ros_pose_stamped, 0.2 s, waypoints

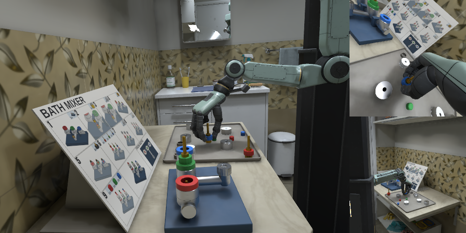R 354 -329 47, 0 0 -100, 83 -56 0, 24, tips 20 34 148, 31 77 150, 8 78 150, -13 50 69. Base. Camera 1104 140 337, -75 -62 -23, -63 78 -7
pose: {position: {x: 0.3538, y: -0.3292, z: 0.0473}, orientation: {x: -0.883, y: -0.470, z: 0.000, w: 0.001}}
gripper: {position: 0.0244}
thumb: {thumb_x: 0.0198, thumb_y: 0.0338, thumb_z: 0.1483}
index: {index_x: 0.0308, index_y: 0.0769, index_z: 0.1505}
middle: {middle_x: 0.0079, middle_y: 0.0776, middle_z: 0.1497}
ring: {ring_x: -0.0133, ring_y: 0.0498, ring_z: 0.0692}
base: {forward: 0.0000, left: 0.0000, turn_left: 0.000}

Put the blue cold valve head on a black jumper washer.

pose: {position: {x: 0.3813, y: -0.3201, z: 0.0688}, orientation: {x: -0.843, y: -0.537, z: 0.000, w: 0.001}}
gripper: {position: 0.0099}
thumb: {thumb_x: 0.0202, thumb_y: 0.0438, thumb_z: 0.1459}
index: {index_x: 0.0299, index_y: 0.0713, index_z: 0.1488}
middle: {middle_x: 0.0079, middle_y: 0.0732, middle_z: 0.1481}
ring: {ring_x: -0.0133, ring_y: 0.0505, ring_z: 0.0676}
